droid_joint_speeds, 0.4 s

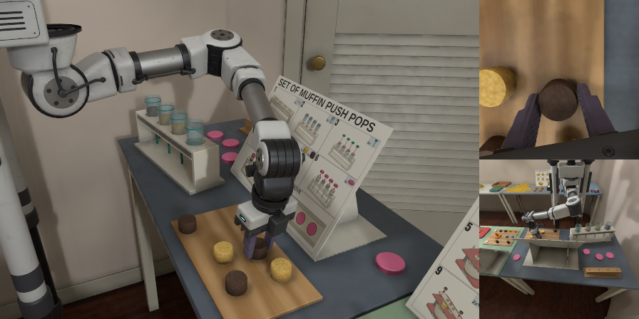R joints -6 96 106 113 86 84 -22, 531 -292 28, -3 21 -98, 99 11 -1, 41. Torso joints 607. Base. Camera 187 -840 550, 43 78 -45, 88 -48 0

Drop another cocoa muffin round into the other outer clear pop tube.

[0.00, 0.00, 0.00, 0.00, 0.00, 0.00, 0.00, 0.67, 0.000, 0.000, 0.000, 0.000]
